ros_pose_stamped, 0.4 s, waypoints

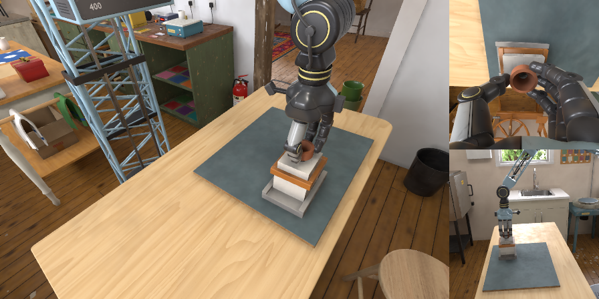R 837 59 170, 1 5 -100, -10 99 5, 47, tips 0 -37 175, 30 18 176, 0 33 179, -30 16 175. Base. Camera 1015 -380 550, -55 53 -65, 73 68 -6
pose: {position: {x: 0.8368, y: 0.0593, z: 0.1701}, orientation: {x: -0.048, y: 0.998, z: 0.026, w: 0.008}}
gripper: {position: 0.0474}
thumb: {thumb_x: 0.0000, thumb_y: -0.0375, thumb_z: 0.1749}
index: {index_x: 0.0303, index_y: 0.0178, index_z: 0.1758}
middle: {middle_x: 0.0000, middle_y: 0.0332, middle_z: 0.1787}
ring: {ring_x: -0.0303, ring_y: 0.0164, ring_z: 0.1752}
base: {forward: 0.0000, left: 0.0000, turn_left: 0.000}

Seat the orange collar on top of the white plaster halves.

pose: {position: {x: 0.8369, y: 0.0594, z: 0.1630}, orientation: {x: -0.048, y: 0.998, z: 0.026, w: 0.008}}
gripper: {position: 0.0329}
thumb: {thumb_x: 0.0000, thumb_y: -0.0105, thumb_z: 0.1663}
index: {index_x: 0.0303, index_y: 0.0098, index_z: 0.1733}
middle: {middle_x: 0.0000, middle_y: 0.0022, middle_z: 0.1688}
ring: {ring_x: -0.0303, ring_y: 0.0103, ring_z: 0.1728}
